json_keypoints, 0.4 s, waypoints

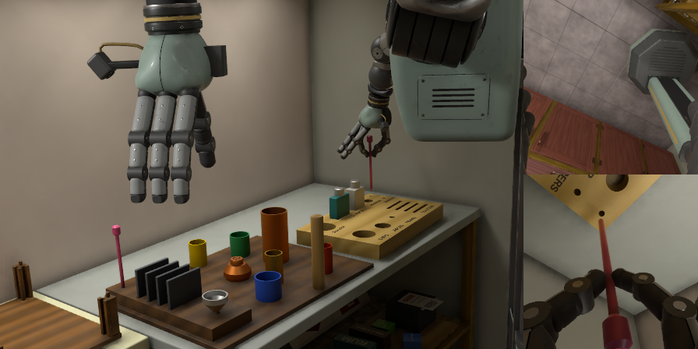R 254 -828 176, 17 -19 -97, 89 45 7, 2, tips 0 -12 144, 23 89 140, 0 8 146, -23 84 143. L 334 448 433, 0 0 -100, 0 -100 0, 126, tips 0 76 145, 23 -74 147, 0 -74 147, -23 -74 147. Base. Camera 70 1122 599, 25 -94 -24, -97 -24 -5
{"right": {"points": [233.4, -805.5, 292.2, 244.4, -833.1, 175.4, 264.0, -823.3, 177.0], "thumb": [0.0, -12.0, 144.1], "index": [23.0, 88.5, 140.3], "middle": [0.0, 7.6, 146.3], "ring": [-23.0, 83.7, 143.3]}, "left": {"points": [334.0, 448.0, 552.7, 333.8, 374.9, 432.8, 333.8, 521.0, 432.7], "thumb": [0.0, 75.7, 144.9], "index": [23.0, -74.1, 146.5], "middle": [0.0, -74.1, 146.5], "ring": [-23.0, -74.1, 146.5]}, "base": [0.0, 0.0, 0.000]}

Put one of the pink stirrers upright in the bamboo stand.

{"right": {"points": [234.4, -804.3, 279.9, 246.2, -831.5, 163.2, 264.1, -822.6, 164.7], "thumb": [0.0, -2.7, 140.3], "index": [23.0, 88.8, 140.5], "middle": [0.0, -6.8, 139.9], "ring": [-23.0, 88.4, 139.4]}, "left": {"points": [333.8, 448.3, 552.7, 333.7, 375.1, 432.8, 333.7, 521.2, 432.6]}}
